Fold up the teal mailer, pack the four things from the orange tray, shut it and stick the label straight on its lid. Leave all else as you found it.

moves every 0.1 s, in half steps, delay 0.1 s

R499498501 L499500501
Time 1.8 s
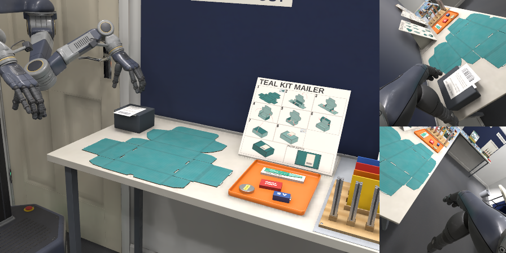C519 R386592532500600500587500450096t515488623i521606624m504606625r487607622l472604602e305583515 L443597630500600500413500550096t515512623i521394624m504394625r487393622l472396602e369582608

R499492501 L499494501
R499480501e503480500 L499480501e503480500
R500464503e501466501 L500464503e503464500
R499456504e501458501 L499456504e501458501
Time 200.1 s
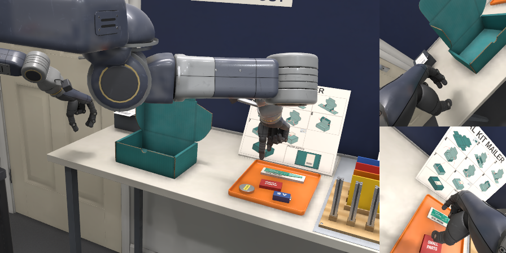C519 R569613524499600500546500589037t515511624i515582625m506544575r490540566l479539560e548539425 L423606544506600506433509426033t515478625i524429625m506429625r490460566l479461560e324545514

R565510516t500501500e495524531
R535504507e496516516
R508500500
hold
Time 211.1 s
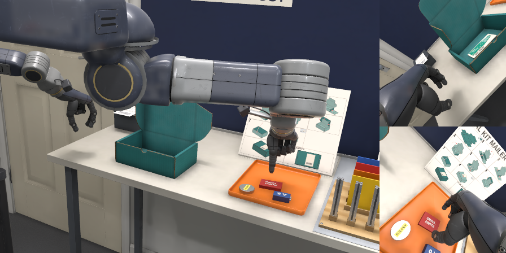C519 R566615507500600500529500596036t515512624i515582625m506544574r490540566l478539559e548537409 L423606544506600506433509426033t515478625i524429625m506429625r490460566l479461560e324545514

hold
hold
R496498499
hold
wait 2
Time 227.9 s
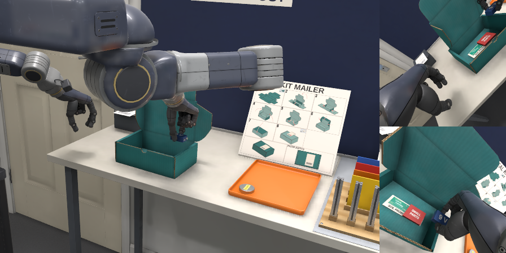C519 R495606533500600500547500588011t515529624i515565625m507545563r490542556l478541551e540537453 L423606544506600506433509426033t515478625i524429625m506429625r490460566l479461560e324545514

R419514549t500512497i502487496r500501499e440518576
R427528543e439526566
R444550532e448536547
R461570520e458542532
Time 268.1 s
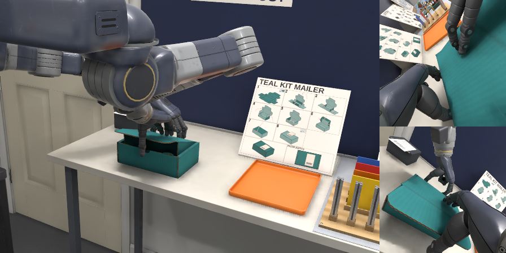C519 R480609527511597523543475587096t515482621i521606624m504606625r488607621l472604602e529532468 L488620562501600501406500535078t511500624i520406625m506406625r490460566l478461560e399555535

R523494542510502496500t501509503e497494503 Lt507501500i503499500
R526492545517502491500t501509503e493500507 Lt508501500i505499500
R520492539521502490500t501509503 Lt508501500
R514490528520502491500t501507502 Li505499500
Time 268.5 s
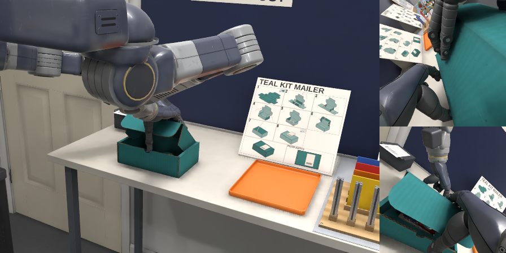C519 R485607535516593532541464584096t515487622i521606624m504607625r488607621l472604602e529532469 L488620562500600500407500535079t514500624i522406625m506406625r490460566l478461560e399555535

R509494517515500493500 Lt505501500i505499500
R503496508t501504501 Lt504500500
hold
R500498500501502499500 Lt502500500
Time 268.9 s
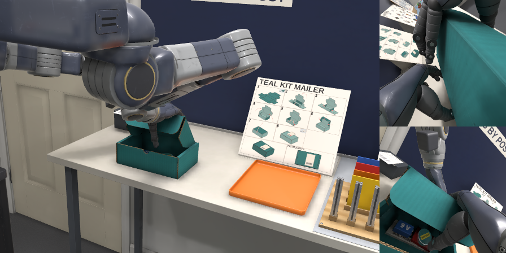C519 R487606539520589540540455580096t515492624i521606624m504607625r488607621l472604602e528534469 L488620561500600501407500536080t517501624i525406625m506406625r490460566l478461560e399555535

Rt501501500 Lt501500500i501499500
hold
R500500500t501500499 Lt500501500i500499500
Lt499500500
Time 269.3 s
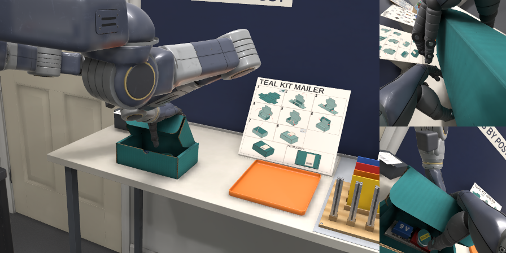C519 R487606539520589541540455579096t516492623i521606624m504607625r488607621l472604602e528534469 L488620561500600500407500536080t517501624i526406625m506406625r490460566l478461560e399555535

Li499500500
Rt500501501
R499500499
R496498490t500502501 Lt499500500
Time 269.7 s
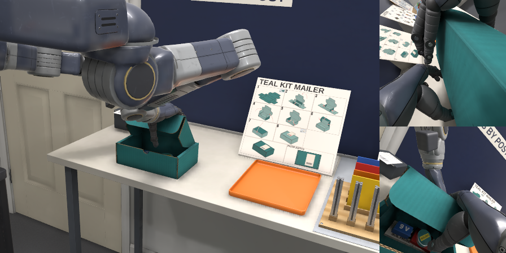C519 R487606539520589541540455579096t516491623i521606624m504607625r488607621l472604602e528534469 L488620561500600500407500536080t516501624i524406625m506406625r490460566l478461560e399555535

R490496479t500502500
R483492466t500501500e497498503
R477490452499500501500t500502500i500498501m500498500r500498500l500499500e497494503
R477488449t500501500i500499500m500499500r500499500l499500500e497494503
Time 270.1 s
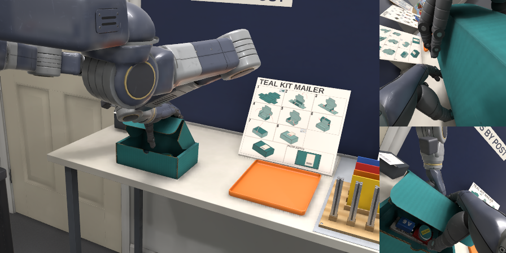C519 R484604533520589541540455579096t516492623i521606624m504607625r488607621l472604602e528534469 L488620561500600500407500536080t515501624i524406625m506406625r490460566l478461560e399555535

R478488454497500500500t500501501i500498501m500498500r500498500l500499500
R483486466496500501500t499497500l500499501
R488484478492500503500t499499501i500499500m500496500r500497500l501497502
R494480489492500503500r500497500l500498501
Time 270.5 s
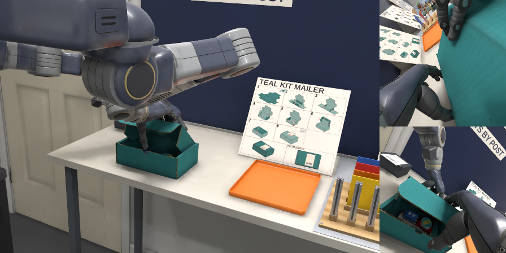C519 R480602525519591538541458581096t515492624i521603625m504604625r488604622l472603603e528533470 L488620561500600500407500536080t515501624i524406625m506406625r490460566l478461560e399555535

R497480497493500504500t500504500i500496500m500497500r500497500l500499500 L499498499
R500480500492500506500t500505501i500498500m500499500r500496500l500498501 Li499500500
R501478501490500504500t500513502i500494501m500497500r500495500l500498501
R499478501492500503500t500503500i500496500m500495500r500496500e507474490
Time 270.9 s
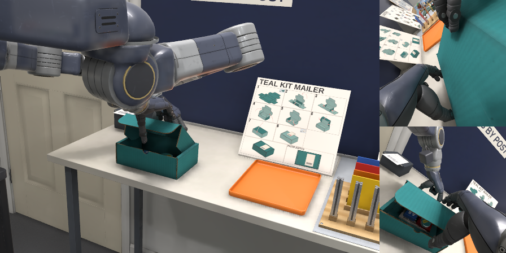C519 R480598524516594532542465583089t515496625i521599625m504601625r488600621l473598606e530530467 L488620561500600500407500536080t515501624i524406625m506406625r490460566l478461560e399555535

R499478501492500503500t500501500i500498500m500499500r500496500l500498501e503472491
R500478500492500503500t500513501i500493501m500496501r500496500
R500478500492500506500t500501499i500496500m500495500r500495500l500497501
R500478500492500506500r500496500
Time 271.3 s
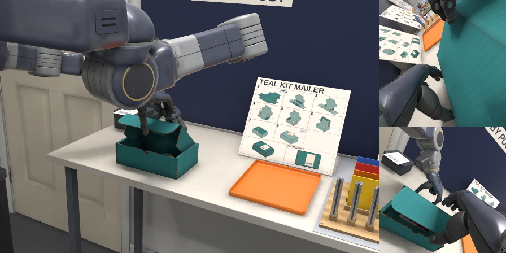C519 R480592524512596524543473586071t515507626i521591626m504595626r488593621l473594607e531524464 L488620561500600500407500536080t515501624i523406625m506406625r490460566l478461560e399555535

R500478500492500503500t500495498i500500499m500496499r500496500l500497501
R500480500493500504500t500502499i500498499m500495500
R499484499494500503500t500510500i500496500m500497500
Rt500502500i500498500m500498500
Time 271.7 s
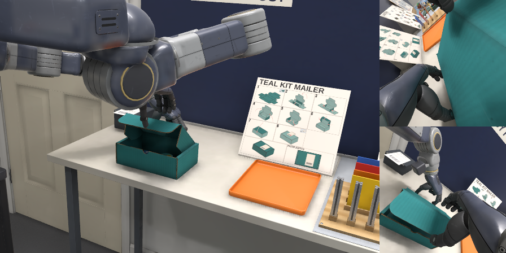C519 R480589524509598520544478587070t515504624i521589625m504590625r488590621l473591608e532521462 L488620561500600500407500536080t515501624i523406625m506406625r490460566l478461560e399555535

R499496499m500499500l500499501
hold
Rl500499500
hold
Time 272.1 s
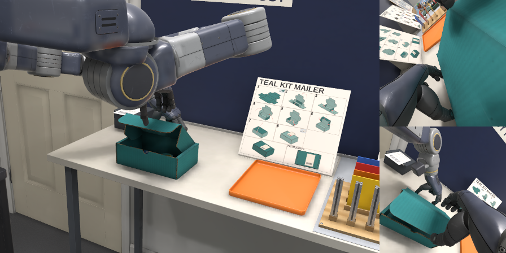C519 R480588524509598519544479587068t515505624i521588625m504589625r488589621l473589609e532521462 L488620561500600500407500536080t515501624i523406625m506406625r490460566l478461560e399555535

hold
hold
L499498496
hold
hold
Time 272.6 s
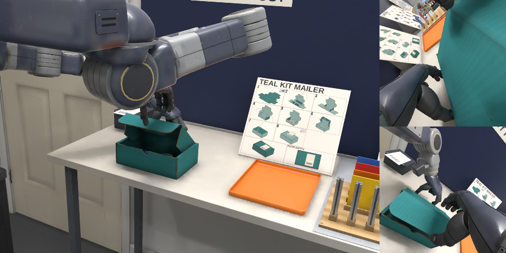C519 R480588524509598519544479587068t515505624i521588625m504589625r488589621l474587610e532521462 L488620561500600500407500536080t515501624i523406625m506406625r490460566l478461560e399555535

R507510513493500504500
R513520527485498507500e504506496
R514528528486498506500e503510500
R512534525494500503500e504520504
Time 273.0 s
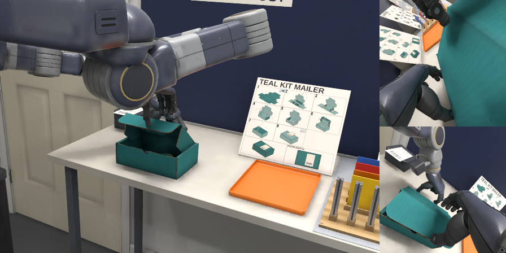C519 R482592529506599511544488589068t515505624i521588625m504589625r488589621l474587610e533522462 L488620561500600500407500536080t515501624i523406625m506406625r490460566l478461560e399555535

R509534520e501524507
R507532515504500499500e497522509
R507530515t500501500
R506532514504500499500
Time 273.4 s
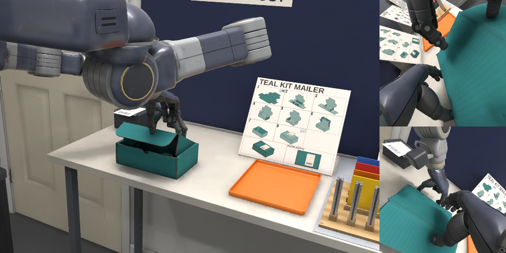C519 R484600533506599512544487589070t515503624i521588625m504589625r488589621l474587610e533527463 L488620561500600500407500536080t515501624i523406625m506406625r490460566l478461560e399555535

R503532508506500497500
R501534501507500496500t500504501 Li501500500
R501534499510500496500t500506501
R500532497t501508501i500501500l499505499e497522506
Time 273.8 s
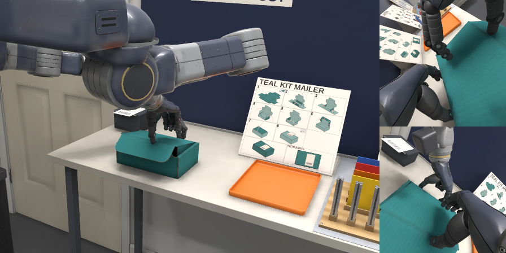C519 R484607534507599515543483589075t514499624i521588625m504589625r488589621l474587610e532531464 L488620561500600501407500536080t514501624i522406625m506406625r490460566l478461560e399555535

R499524496494502503500t501510501 Li502500500
R499512493483502506500t501508501i500504500m500503500r500503500l499506498 Lt502500500
R497504492485500507500t501508501i500503500 Li503500500
R496500493489500506500t501503501i500505500m500506500r500505500l500504498
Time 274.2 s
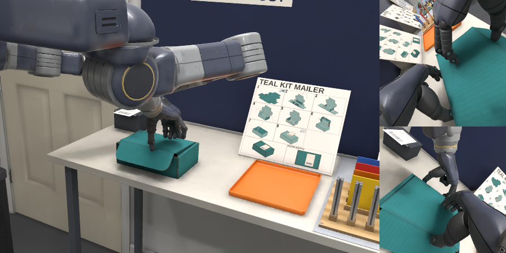C519 R484611533505600508544490589073t515502624i521591625m504590625r488591621l472593608e532534465 L488620561500600500407500536080t515501624i523406625m506406625r490460566l478461560e399555535

R496498493493500504500t501501501
R496500493t501499500i500504500m500504500r500504500l500503499
R497500492t500496500i500504500m500503500r500504500l499505498 Lt500499500
R497500492t500493500i500504500m500504500r500504500l499506497 Lt499500500
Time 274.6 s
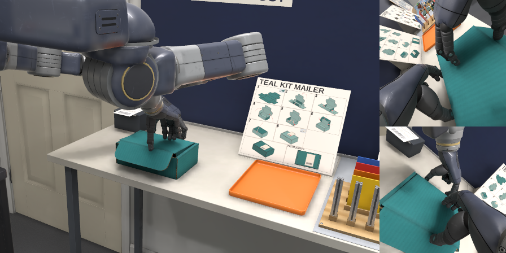C519 R483612531502600504544495590079t516502625i521597626m504596625r488597622l473595607e532534464 L488620561500600500407500536079t516500624i525406625m506406625r490460566l478461560e399555535

R496500493497500500500t500492500r500503500 Li500501500
R497500494t500494499i500501500
Li499500500
Rt500500499 Li499500500
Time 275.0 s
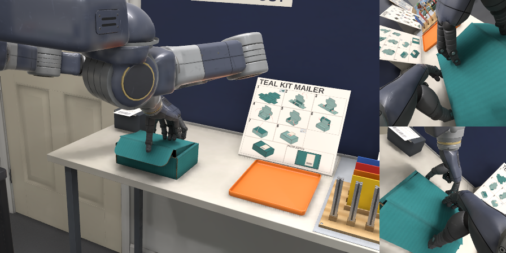C519 R483612530502600503544497590090t515494625i521599625m504599625r488599622l473596607e532534465 L488620561500600500407500536079t515501624i525406625m506406625r490460566l478461560e399555535

hold
Rt500501500
Rm499500500
R499506499494500503500e497496503
R500514500489500506500
